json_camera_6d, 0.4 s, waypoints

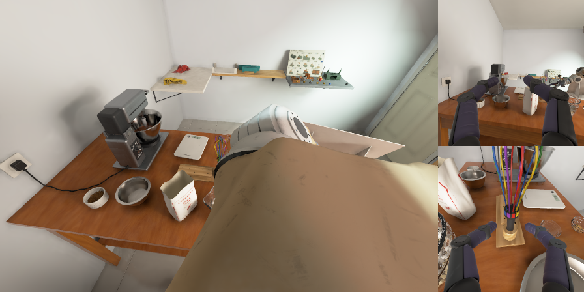R 60 66 781, -85 19 50, 27 -66 70, 50, tips 0 -34 145, 0 33 146. L -324 328 228, -2 -86 51, 100 -6 -6, 44, tips 0 31 146, 0 -30 146. Base. Head -72 42. Camera 721, 0 -74 -67
{"right": {"position": [0.060, 0.066, 0.781], "rotation": [-0.458, -0.729, -0.510, 0.266, -0.659, 0.704], "gripper": 0.050, "thumb": [0.000, -0.034, 0.145], "index": [0.000, 0.033, 0.146]}, "left": {"position": [-0.324, 0.328, 0.228], "rotation": [-0.085, -0.511, -0.855, 0.996, -0.061, -0.063], "gripper": 0.044, "thumb": [0.000, 0.031, 0.146], "index": [0.000, -0.030, 0.146]}, "base": [0.000, 0.000, 0.000], "head": [-1.258, 0.734]}

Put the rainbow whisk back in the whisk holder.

{"right": {"position": [0.099, 0.020, 0.724], "rotation": [-0.453, -0.729, -0.512, 0.263, -0.658, 0.705], "gripper": 0.050, "thumb": [0.000, -0.034, 0.146], "index": [0.000, 0.033, 0.146]}, "left": {"position": [-0.324, 0.328, 0.227], "rotation": [-0.086, -0.511, -0.855, 0.996, -0.062, -0.063], "gripper": 0.044, "thumb": [0.000, 0.030, 0.146], "index": [0.000, -0.030, 0.146]}, "base": [0.000, 0.000, 0.000], "head": [-1.258, 0.734]}
